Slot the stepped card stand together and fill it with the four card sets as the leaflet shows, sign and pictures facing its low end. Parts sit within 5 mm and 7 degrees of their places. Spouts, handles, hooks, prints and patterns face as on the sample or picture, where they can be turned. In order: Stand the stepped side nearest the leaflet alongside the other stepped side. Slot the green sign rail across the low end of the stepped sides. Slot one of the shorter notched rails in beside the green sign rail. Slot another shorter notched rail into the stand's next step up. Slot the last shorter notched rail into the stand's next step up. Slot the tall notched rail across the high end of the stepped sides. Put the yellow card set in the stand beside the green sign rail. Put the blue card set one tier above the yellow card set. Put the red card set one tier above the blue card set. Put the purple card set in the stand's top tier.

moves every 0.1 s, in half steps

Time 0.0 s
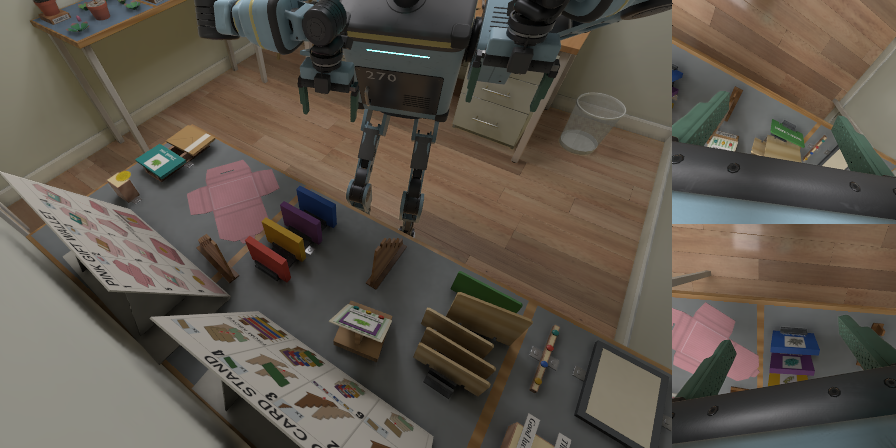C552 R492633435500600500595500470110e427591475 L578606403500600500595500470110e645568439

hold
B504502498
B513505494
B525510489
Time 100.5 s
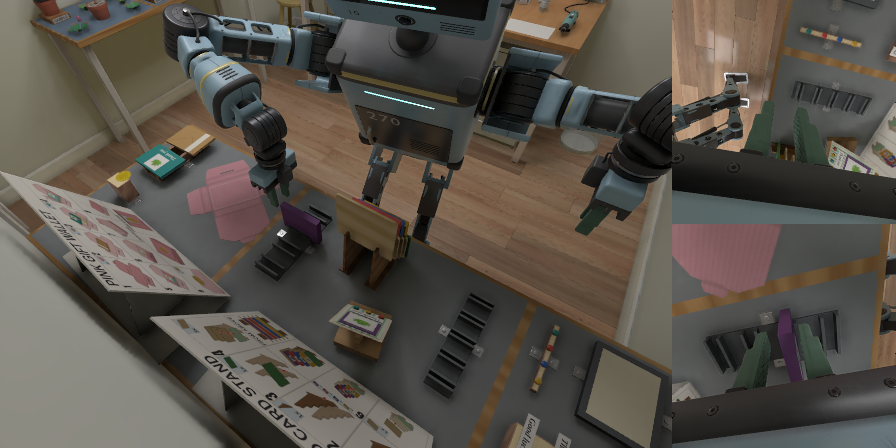C552 R460671400500600500557500582032e413592456 L602623341500600500442500418022e662603374

R500568498e498526480
R500560500e498526482
R500540500e500518488
R500520500
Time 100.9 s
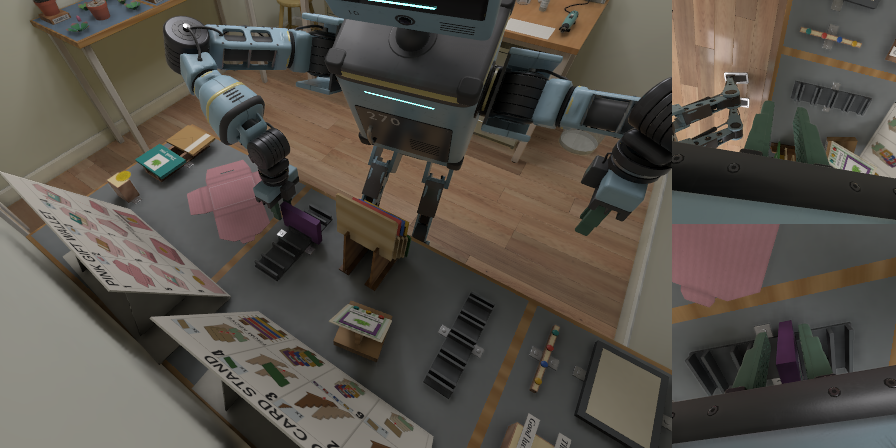C552 R460684400500600500556500583032e413597452 L602623341500600500442500418022e662603374

hold
hold
R500500500500500500482
hold
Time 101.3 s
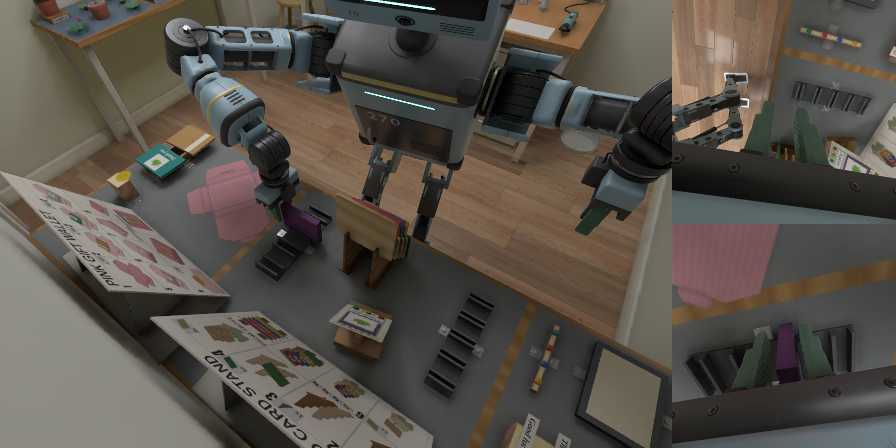C552 R460684400500600500556500583026e413597452 L602623341500600500442500418022e662603374

hold
hold
hold
R500498500500500500497
R500498500500500500497
R500500500500500500497
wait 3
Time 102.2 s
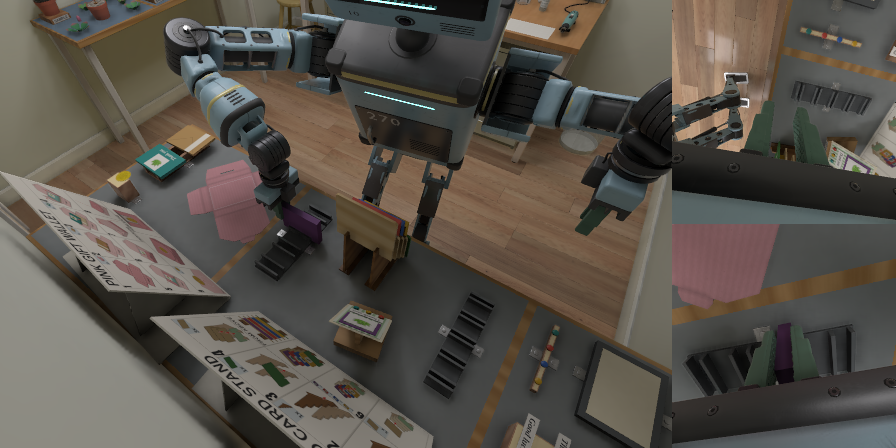C552 R460684400500600500556500583016e413597452 L602623341500600500442500418022e662603374

R500486500
R500470500
R500446500
R500422500
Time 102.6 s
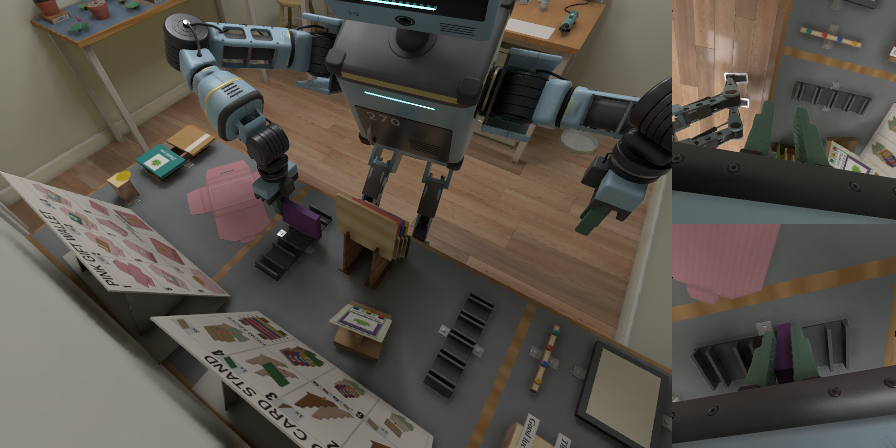C552 R460678400500600500556500583016e413595454 L602623341500600500442500418022e662603374

R502408502e505454527
R502402502
R504398501
R509398502e503478518
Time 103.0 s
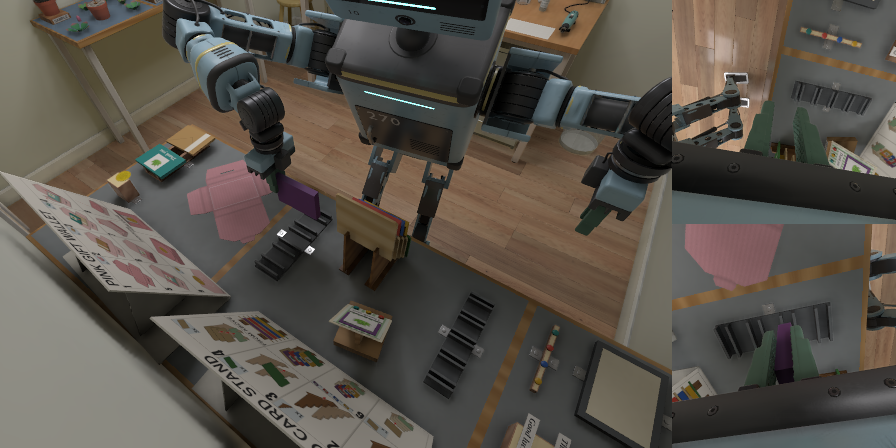C552 R460656400500600500556500583016e414585459 L602623341500600500442500418022e662603374

R513398502e506480511
R517402503e513470506
R527410503e513478493
R538424505e515480485
